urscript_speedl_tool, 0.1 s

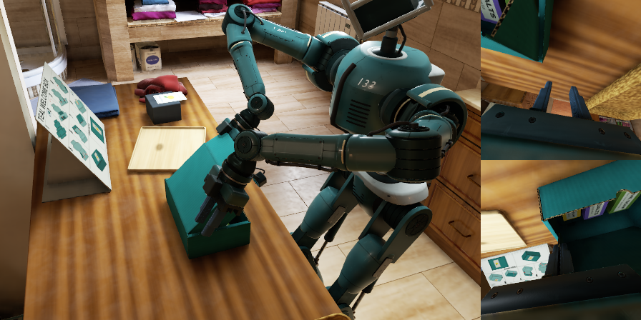R -72 654 989, -69 68 -27, 33 -4 -94, 2. L -61 621 684, -48 86 -19, 39 1 -92, 35. Base. Camera 778, 1 55 83, 100 -3 0

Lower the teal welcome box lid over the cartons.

speedl(in_tool([0.000, 0.000, 0.000, 0.00, 0.00, 0.00]), a=5) # right
rq_move(255) # right
speedl(in_tool([-0.062, -0.222, 0.093, -0.03, 0.30, 0.05]), a=5) # left
rq_move(103) # left
set_base([0.000, 0.000, 0.00])
